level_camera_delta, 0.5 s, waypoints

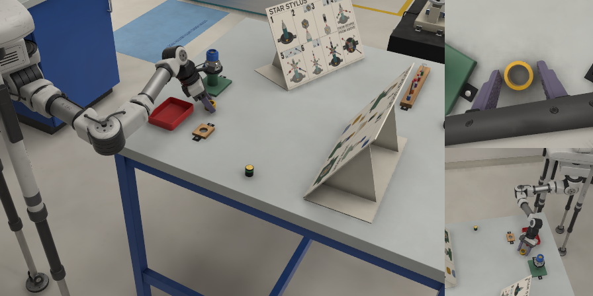R -37 962 1465, 49 87 10, 20 0 -98, 54. Base. Camera 978, 0 62 79, 100 -1 0

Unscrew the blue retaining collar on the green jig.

R497362515507541527508 B500500500
